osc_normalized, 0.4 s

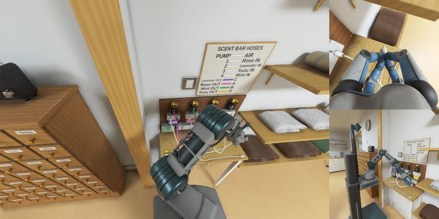R 414 -402 132, 19 -60 -78, -85 30 -44, 6, tips 0 -14 157, 15 0 158, 0 11 159, -8 0 158. Base. Camera 24 154 809, 75 -8 -66, -11 -99 0

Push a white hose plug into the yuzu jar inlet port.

[0.111, 0.116, 0.258, -0.006, -0.008, 0.425, 1.00, 0.000, 0.019, -0.019, -0.019, 0.000, -0.025, 0.000, -0.020, -0.031, 0.020, 0.000, -0.032, 0.000, 0.000, 0.000]
